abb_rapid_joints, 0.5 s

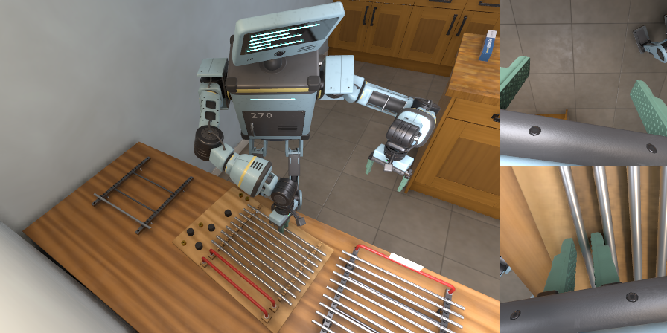R joints 111 -2 -108 67 -86 72 14, 521 51 830, 0 0 -100, 82 -57 0, 18. L joints 66 71 -27 120 85 -110 -1, 399 402 980, -1 0 -100, -64 -76 1, 110. Torso joints 426. Base. Camera 1102 53 1754, -69 -12 -71, -10 99 -8
T_ROB_R: MoveAbsJ [111.2,-2.0,-108.2,67.3,-86.1,72.1,13.7], vmax, fine, tool0;
T_ROB_R: g_MoveTo 17.9;
T_ROB_L: MoveAbsJ [65.5,71.3,-27.4,119.5,85.1,-109.9,-0.8], vmax, fine, tool0;
T_ROB_L: g_MoveTo 110.0;
Set_torso [426.0];
Set_base [0.0,0.0,0.0];

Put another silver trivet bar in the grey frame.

T_ROB_R: MoveAbsJ [111.2,-1.9,-108.2,67.3,-86.1,72.0,13.6], vmax, fine, tool0;
T_ROB_R: g_MoveTo 3.0;
Set_base [-0.2,-0.1,0.0];
